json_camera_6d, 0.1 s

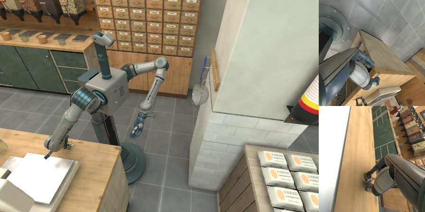R -610 258 1144, 22 51 83, -72 -49 49, 14, tips 15 21 121, 16 66 123, 7 34 81, -8 30 73, -17 31 65. L -176 201 1190, -48 59 -65, 3 -73 -69, 41, tips 15 -19 122, 21 -75 123, 4 -75 123, -13 -76 120, -27 -78 107. Camera 1897, 2 -73 -68
{"right": {"position": [-0.610, 0.258, 1.144], "rotation": [-0.661, 0.705, -0.259, -0.719, -0.494, 0.488], "gripper": 0.014, "thumb": [0.015, 0.021, 0.121], "index": [0.016, 0.066, 0.123], "middle": [0.007, 0.034, 0.081], "ring": [-0.008, 0.030, 0.073], "little": [-0.017, 0.031, 0.065]}, "left": {"position": [-0.176, 0.201, 1.190], "rotation": [0.875, 0.350, -0.334, 0.029, -0.727, -0.686], "gripper": 0.041, "thumb": [0.015, -0.019, 0.122], "index": [0.021, -0.075, 0.123], "middle": [0.004, -0.075, 0.123], "ring": [-0.013, -0.076, 0.120], "little": [-0.027, -0.078, 0.107]}}

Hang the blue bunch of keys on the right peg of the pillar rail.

{"right": {"position": [-0.610, 0.259, 1.144], "rotation": [-0.660, 0.705, -0.259, -0.719, -0.494, 0.489], "gripper": 0.010, "thumb": [0.015, 0.024, 0.121], "index": [0.016, 0.062, 0.122], "middle": [0.007, 0.034, 0.079], "ring": [-0.008, 0.030, 0.070], "little": [-0.017, 0.031, 0.064]}, "left": {"position": [-0.176, 0.202, 1.190], "rotation": [0.875, 0.350, -0.334, 0.029, -0.727, -0.686], "gripper": 0.041, "thumb": [0.015, -0.020, 0.122], "index": [0.021, -0.076, 0.123], "middle": [0.004, -0.075, 0.123], "ring": [-0.013, -0.076, 0.120], "little": [-0.027, -0.078, 0.107]}}
